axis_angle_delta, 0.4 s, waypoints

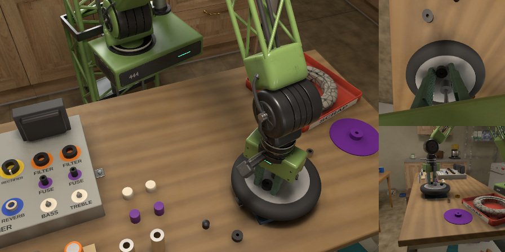R 815 -89 64, 0 0 -100, -96 -28 0, 30. Base. Camera 1106 -507 769, -55 40 -73, 58 81 0

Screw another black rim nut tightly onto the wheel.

position: 0.0 0.0 0.0; rotation: 0.00 0.00 1.00 38.5
base: 0.0 0.0 0.0
